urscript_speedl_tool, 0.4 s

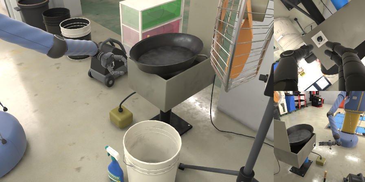R -106 925 1480, 81 19 -56, 53 -65 55, 36, tips 0 -30 177, 15 28 178, -15 28 178. Camera 1388, -1 60 80, 100 2 0

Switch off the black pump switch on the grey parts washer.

speedl(in_tool([0.065, 0.012, 0.022, 0.04, -0.29, 0.23]), a=5)
rq_move(195)
set_thumb([0.000, 0.000, 0.000])
set_index([0.000, 0.000, 0.000])
set_middle([0.000, 0.000, 0.000])
